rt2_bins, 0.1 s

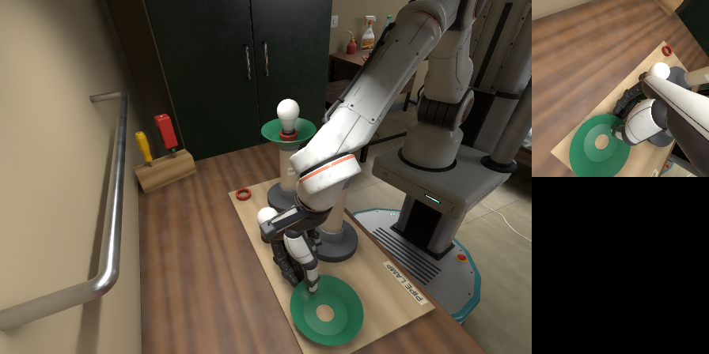R 669 101 41, -1 42 -91, 1 -91 -42, 24, tips 21 44 177, 34 89 178, 9 89 178, -14 57 94, -30 56 84. Base. Camera 889 346 555, -42 -69 -59, -83 56 -6

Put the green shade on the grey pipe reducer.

0 128 128 128 128 128 128 211 128 128 128 128 128 128 128 128 128 128 128 128 128 128 128 128 128 128
